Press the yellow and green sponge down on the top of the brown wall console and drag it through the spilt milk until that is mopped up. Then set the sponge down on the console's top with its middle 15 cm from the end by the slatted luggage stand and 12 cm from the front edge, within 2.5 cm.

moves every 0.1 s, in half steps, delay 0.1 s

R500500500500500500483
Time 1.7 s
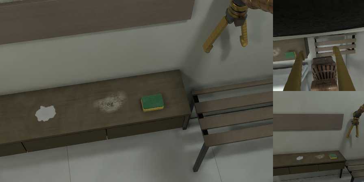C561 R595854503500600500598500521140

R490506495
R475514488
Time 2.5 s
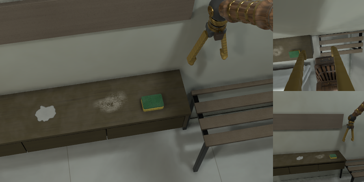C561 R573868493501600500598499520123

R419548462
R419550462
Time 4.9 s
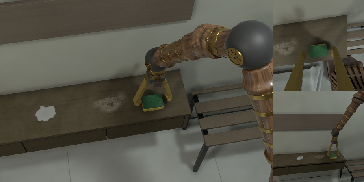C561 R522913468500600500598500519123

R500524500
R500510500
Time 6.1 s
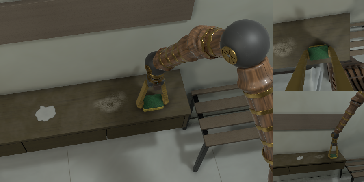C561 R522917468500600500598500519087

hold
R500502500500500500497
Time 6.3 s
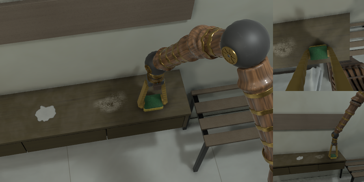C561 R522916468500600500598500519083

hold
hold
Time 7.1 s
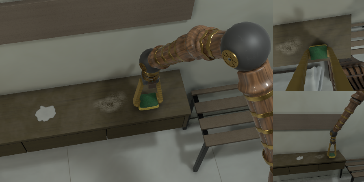C561 R512910466500600500598500519081

R395494484
R389500483
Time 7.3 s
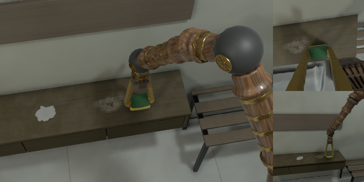C561 R500909465501600500598499519081

R389500483
R389500483
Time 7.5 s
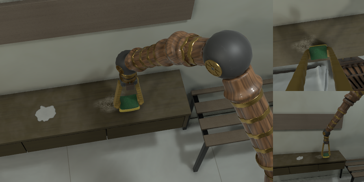C561 R488909463501600500598499519081

R389500483
R389500483
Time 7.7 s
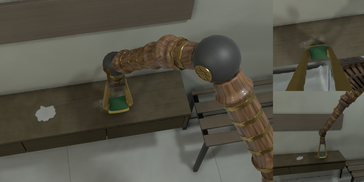C561 R476909461501600500598499519081

R389500483
R387500485
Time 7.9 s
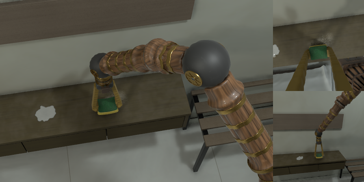C561 R464909459501600500598499519081

R389500485
R393500484
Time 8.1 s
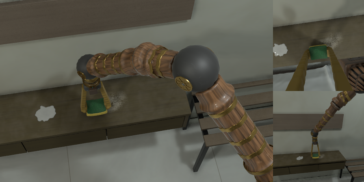C561 R452909457501600500598499519081

R401502484
R415508487
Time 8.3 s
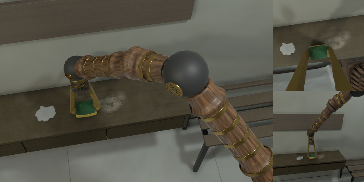C561 R441909455501600500598499519081

R431514491
R446520494
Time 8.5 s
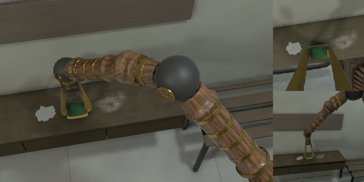C561 R433911454501600500598499519081

R460520495
R478512496
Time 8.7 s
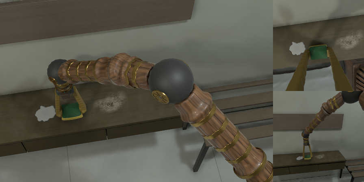C561 R429913454501600500598499519081

hold
R500498500
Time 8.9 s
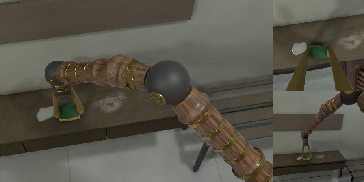C561 R428914453501600500598499519081

hold
R498500500
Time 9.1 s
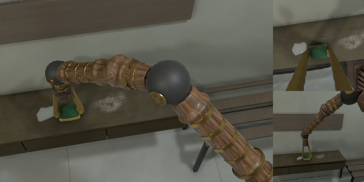C561 R428914453500600500598500519081

R488506499
R478516498
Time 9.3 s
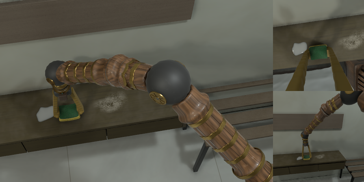C561 R427914453500600500598500519081

R470520498
R464518497
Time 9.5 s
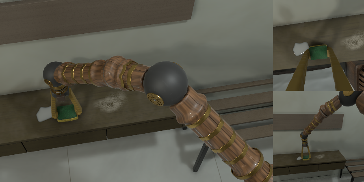C561 R424916453500600500598500519081

R456512495
R446506492
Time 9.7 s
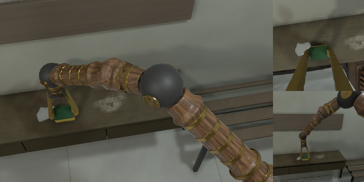C561 R419917453501600500598500519081

R439506489
R435504489
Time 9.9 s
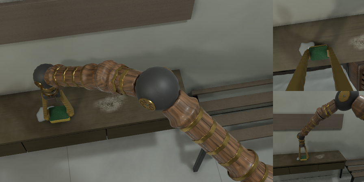C561 R413917451501600500598499519081

R435504487
R435504489
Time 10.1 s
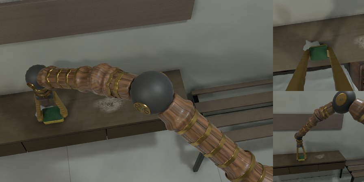C561 R406918450501600500598499519081

R435502491
R438504495
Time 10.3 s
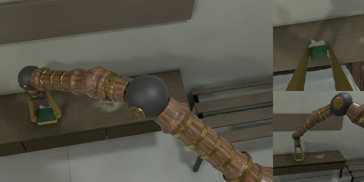C561 R399918449501600500598499519081

R449502514
R465504533
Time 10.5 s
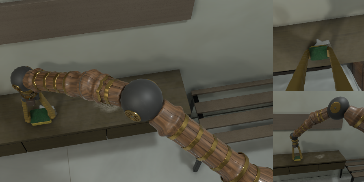C561 R394918450501600500598499519081

R486502547
R508504549
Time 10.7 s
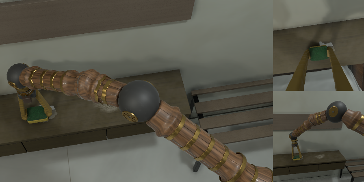C561 R392918454501600500598499519081

R533502539
R554504526
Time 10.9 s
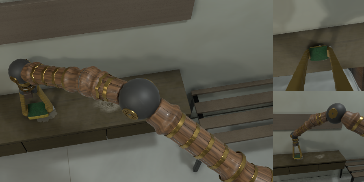C561 R394918458500600499598500519081

R565502519
R567502515
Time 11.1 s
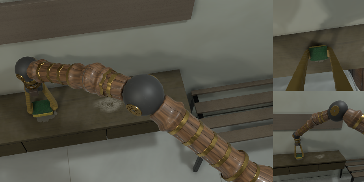C561 R401918461500600500598500519081

R567502511
R569502513
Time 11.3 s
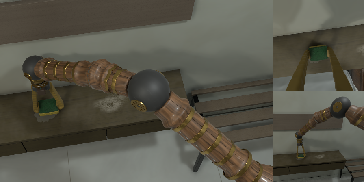C561 R408918462499600500598501519081

R569500513
R569500513
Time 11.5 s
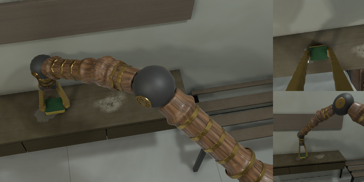C561 R415918463499600500598501519081

R569490511
R571480514
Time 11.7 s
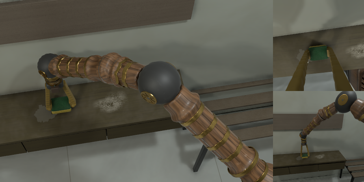C561 R422917464499600500598501519081

R561474513
R546476508
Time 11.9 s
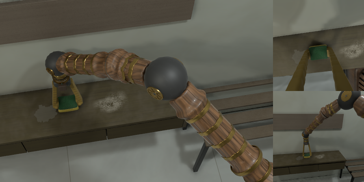C561 R428914466499600500598501519081

R526484504
hold
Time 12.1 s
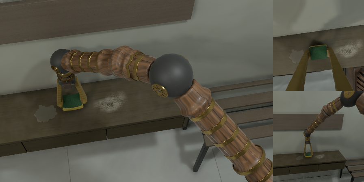C561 R432912466499600500598501519081

R502500500
hold
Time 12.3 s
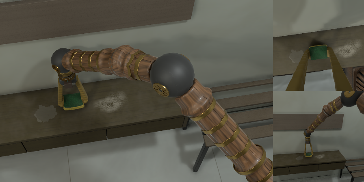C561 R432912467500600500598500519081

R504498500
R520494502
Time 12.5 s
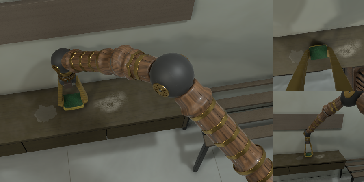C561 R432912467500600500598500519081

R542488505
R563484509
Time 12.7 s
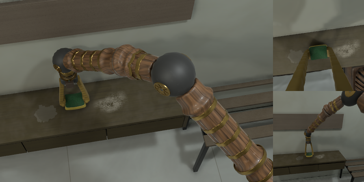C561 R436911467500600500598500519081

R579484510
R593490513
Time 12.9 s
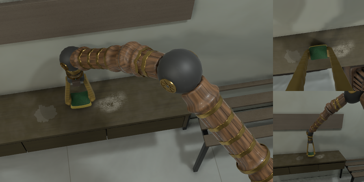C561 R445910468500600500598500519081

R601494516
R605500514
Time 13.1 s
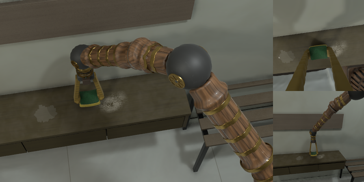C561 R455909470499600500598501519081

R607500514
R607498514
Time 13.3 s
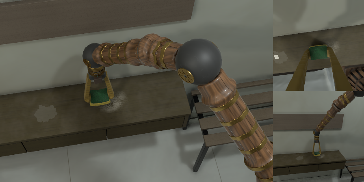C561 R467909472499600500598501519081

R607498514
R607498514
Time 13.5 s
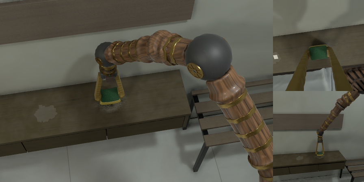C561 R479909473499600500598501519081

R605500512
R605498514
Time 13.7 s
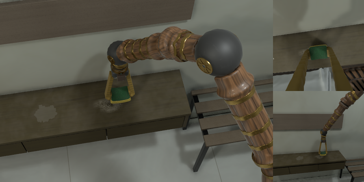C561 R490909475499600500598501519081

R607498514
R603498514
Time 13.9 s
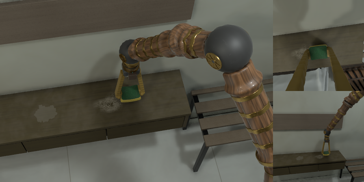C561 R501909477499600500598501519081

R595500512
R575506510
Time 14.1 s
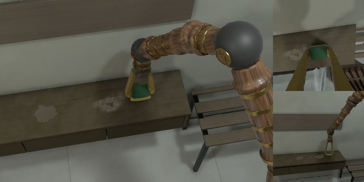C561 R512909478499600500598501519081

R554508508
R540516505
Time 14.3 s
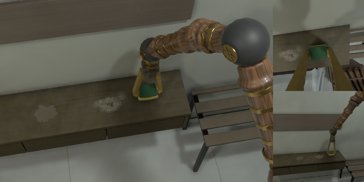C561 R518910479499600500598501519081

R530524504
R522528502
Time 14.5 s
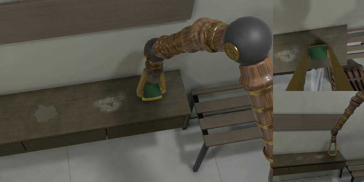C561 R521913480499600500598501519081

R514526501
R506516500
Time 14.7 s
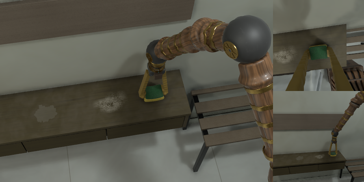C561 R523916480500600500598500519081

hold
hold
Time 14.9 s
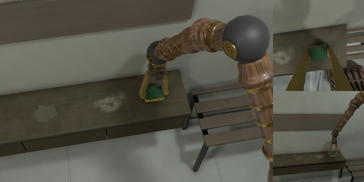C561 R523916480500600500598500519081

R500500500500500500534
hold
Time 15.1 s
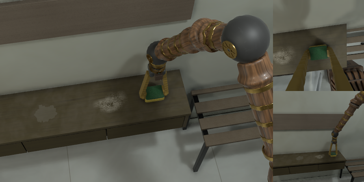C561 R523916480500600500598500519081

hold
hold
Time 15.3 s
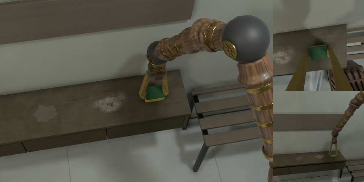C561 R523916480500600500598500519087

hold
hold
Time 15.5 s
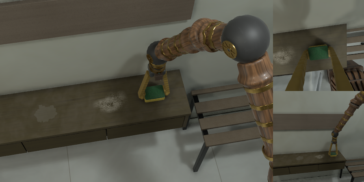C561 R523917480500600500598500519100

hold
hold
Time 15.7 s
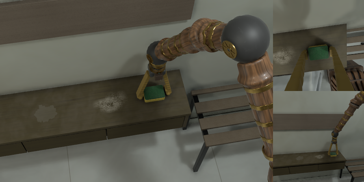C561 R523917480500600500598500519115

hold
hold
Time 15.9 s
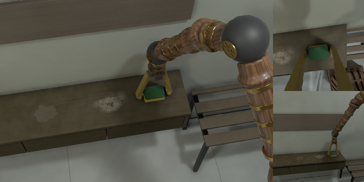C561 R523917480500600500598500519115

R500484500
R500466500
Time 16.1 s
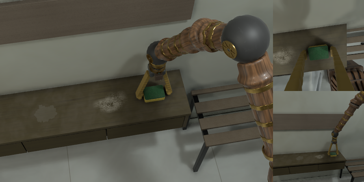C561 R523915480500600500598500519115

R500446498
R503432492
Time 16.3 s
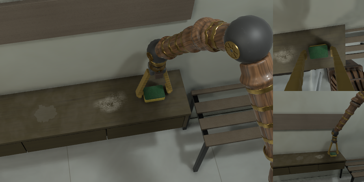C561 R523910480500600500598500519115

R503428484
R504432478
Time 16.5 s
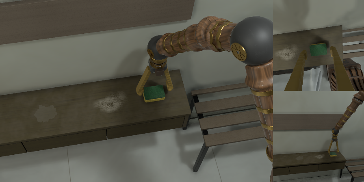C561 R524902478500600500598500519115

R504448480
R503466484
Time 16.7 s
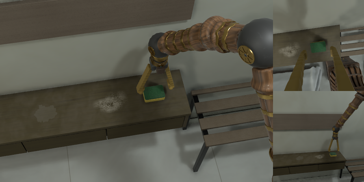C561 R524896476500600500598500519115

R503484492
R500494498
